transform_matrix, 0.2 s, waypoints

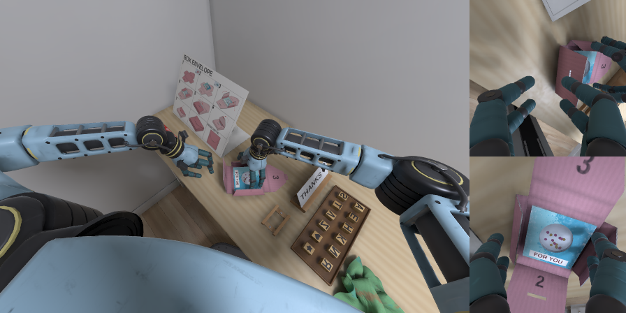R 429 64 52, 4 14 -99, -78 -61 -12, 112, tips 18 -66 131, 19 66 131, -19 66 131, -19 -66 131. L 359 216 98, 19 -42 -89, 37 -81 46, 34, tips 19 26 131, 19 -25 131, -19 -25 131, -19 26 131. Base. Camera 122 24 586, 54 18 -82, 31 -95 0
right matrix: 0.622 -0.782 0.036 0.429 -0.778 -0.612 0.141 0.064 -0.088 -0.116 -0.989 0.052; gripper: 0.112; thumb: 0.018 -0.066 0.131; index: 0.019 0.066 0.131; middle: -0.019 0.066 0.131; ring: -0.019 -0.066 0.131
left matrix: 0.911 0.366 0.191 0.359 0.413 -0.811 -0.415 0.216 0.003 0.457 -0.889 0.098; gripper: 0.034; thumb: 0.019 0.026 0.131; index: 0.019 -0.025 0.131; middle: -0.019 -0.025 0.131; ring: -0.019 0.026 0.131
base: 0.000 0.000 0.000

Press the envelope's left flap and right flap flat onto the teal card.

right matrix: 0.468 -0.884 0.015 0.428 -0.883 -0.467 0.037 0.066 -0.025 -0.030 -0.999 0.049; thumb: 0.019 -0.066 0.131
left gripper: 0.035; middle: -0.019 -0.026 0.131
